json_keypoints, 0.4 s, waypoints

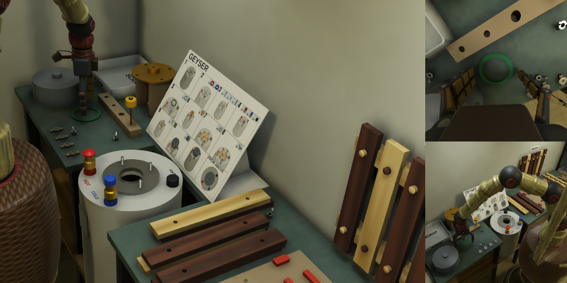R 402 481 43, 0 -1 -100, -34 -94 1, 109. Base. Camera 5 -1181 986, 40 75 -54, 90 -43 7
{"arm": {"points": [401.6, 481.6, 162.6, 423.7, 541.3, 42.2, 380.0, 420.3, 43.0]}, "base": [0.0, 0.0, 0.000]}

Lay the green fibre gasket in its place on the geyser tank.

{"arm": {"points": [402.6, 482.2, 134.5, 424.7, 541.8, 14.1, 381.0, 420.8, 15.0]}, "base": [0.1, 0.0, 0.000]}
